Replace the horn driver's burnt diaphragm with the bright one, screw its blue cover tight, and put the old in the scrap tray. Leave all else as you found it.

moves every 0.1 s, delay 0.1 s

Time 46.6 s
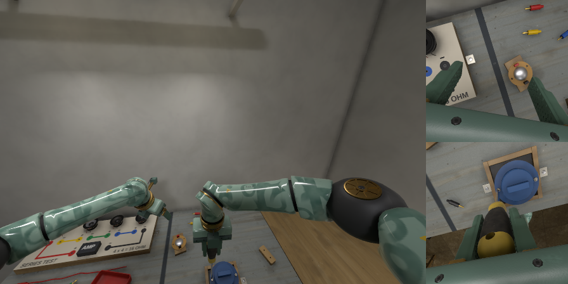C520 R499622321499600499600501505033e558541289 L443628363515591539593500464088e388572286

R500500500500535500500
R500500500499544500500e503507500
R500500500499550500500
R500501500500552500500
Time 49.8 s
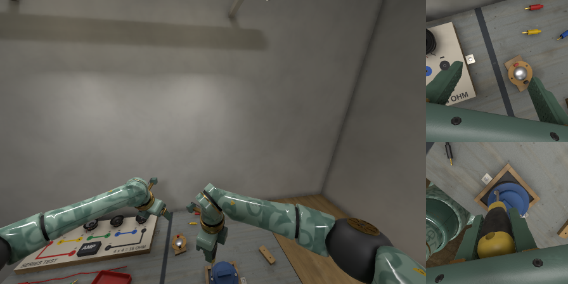C520 R499623322498600502539499592033e563562288 L443628363515591539593500464088e388572286

R500494498
R500490498498499499500
R501489498497500498500
R500492498
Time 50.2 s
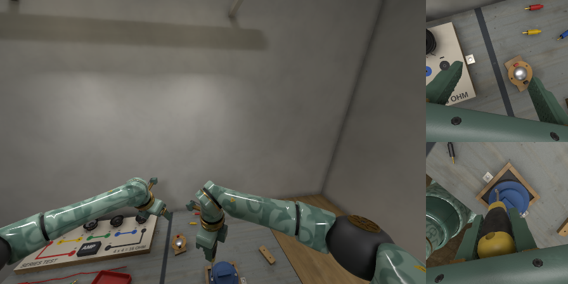C520 R499620321500600499539501592033e562560288 L443628363515591539593500464088e388572286

hold
R499499499
hold
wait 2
R501503499
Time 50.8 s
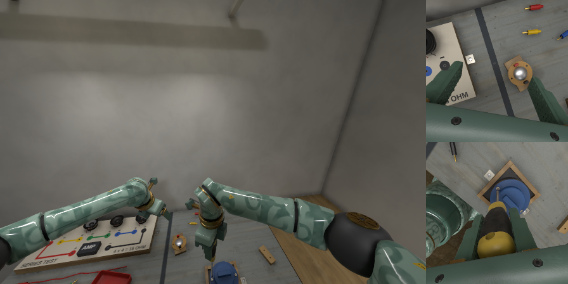C520 R498619321500600499539501592033e562559288 L443628363515591539593500464088e388572286

R501507499
R501507499
R500505500
R500505500
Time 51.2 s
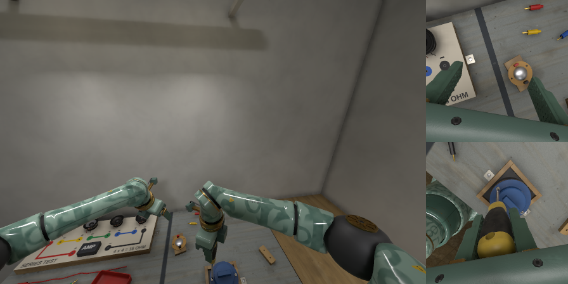C520 R499622321500600499539501592033e562561288 L443628363515591539593500464088e388572286

R500504499500496500500
R500502499500476499500
R500502499500453499500
R501502499500443499500
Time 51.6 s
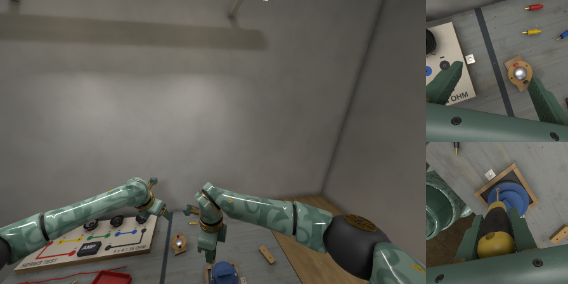C520 R498623321500600499515501599033e562561288 L443628363515591539593500464088e388572286

R501502499500441500500
R501502500500441499500e501493500
R501502500500440499500
R501502500500441500500
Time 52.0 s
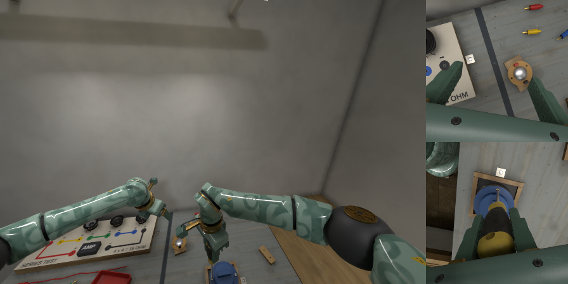C520 R499623321501600499426501567033e561555289 L443628363515591539593500464088e388572286

R501502500501441500500
R501502500501441500500
R501502501501440500500
R500502501501440500500
